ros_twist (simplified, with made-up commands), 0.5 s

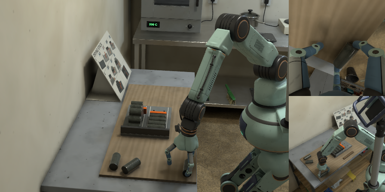R 346 392 41, 10 -1 -99, -99 7 -10, 87, tips 0 -47 146, 47 27 147, -46 26 147. Base. Camera 373 1714 993, 9 -89 -44, -99 -10 2

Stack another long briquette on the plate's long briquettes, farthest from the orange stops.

twist: {linear: {x: 0.000, y: 0.000, z: 0.005}, angular: {x: 0.00, y: 0.00, z: 0.00}}
gripper: {position: 0.066}
thumb: {thumb_x: 0.000, thumb_y: 0.009, thumb_z: -0.003}
index: {index_x: -0.011, index_y: -0.007, index_z: -0.001}
middle: {middle_x: 0.011, middle_y: -0.006, middle_z: -0.002}
cmd_vel: {linear: {x: 0.000, y: 0.000}, angular: {z: 0.000}}
